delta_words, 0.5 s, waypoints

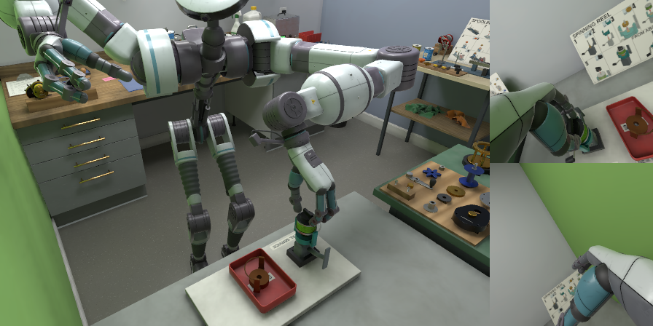R -263 218 623, 89 38 -26, -20 -19 -96, 119, tips 21 -14 152, 30 130 154, 6 130 155. L 152 563 649, -2 100 0, -70 -1 72, 35, tips 21 -30 153, 33 -85 155, 9 -86 154. Base. Camera 735, 0 54 84, 100 0 0

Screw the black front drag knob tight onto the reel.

R up 1 away 1 tipaway 0t500500500i500500500m500500500 L right 0 ccw 9 tipright 1 close 22t500496500i500506499m500507500 B500500500
